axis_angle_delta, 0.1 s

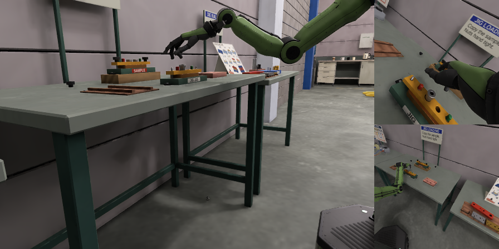R 721 -377 951, 31 -14 -94, 86 -39 34, 18, tips 62 73 103, 26 121 115, 4 92 127, -13 63 114. Base. Camera 968 636 944, -24 -94 -24, -97 25 -2

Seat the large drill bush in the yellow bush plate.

position: 0.0 0.0 0.0; gripper: 2.6; thumb: -0.5 3.0 -2.9; index: 0.1 2.1 -1.7; middle: 0.1 5.6 -2.0; ring: -0.5 8.0 -1.5
base: 0.0 0.0 0.0
